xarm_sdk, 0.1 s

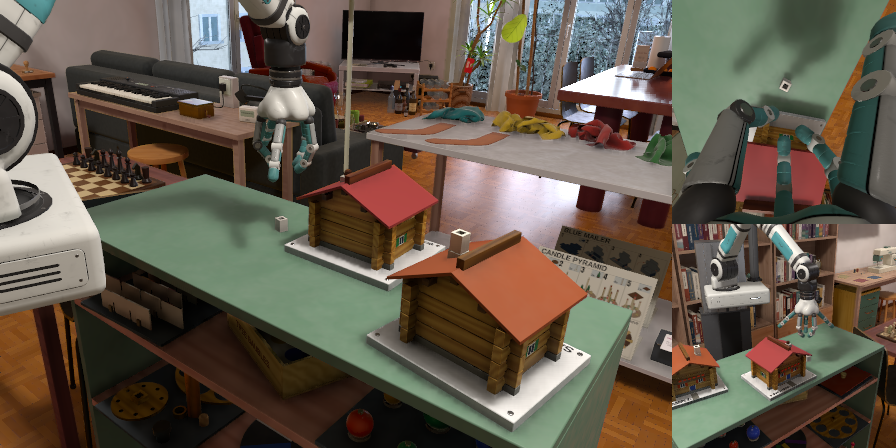R 563 256 144, 1 0 -100, 93 -35 1, 31, tips 0 -23 147, 113 -36 129, 14 19 147, -14 19 147, -112 -36 130. Base. Camera 87 -694 470, 49 78 -39, 85 -52 3
arm.set_servo_cartesian([563.3, 255.7, 143.9, 179.5, -0.2, 69.2])
arm.set_gripper_position(165)
arm.move_thumb(0.0, -23.2, 146.9)
arm.move_index(112.6, -36.5, 129.5)
arm.move_middle(13.7, 18.6, 146.8)
arm.move_ring(-13.8, 19.2, 146.8)
arm.move_little(-112.3, -36.2, 129.6)
base.move(0.0, 0.0, 0.0)

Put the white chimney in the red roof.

arm.set_servo_cartesian([557.8, 265.5, 104.2, 180.0, -0.1, 75.2])
arm.set_gripper_position(163)
arm.move_index(112.1, -36.3, 130.3)
arm.move_middle(13.8, 18.7, 146.8)
arm.move_ring(-13.8, 19.3, 146.8)
arm.move_little(-113.0, -36.2, 128.9)
base.move(-0.1, -0.1, 0.0)
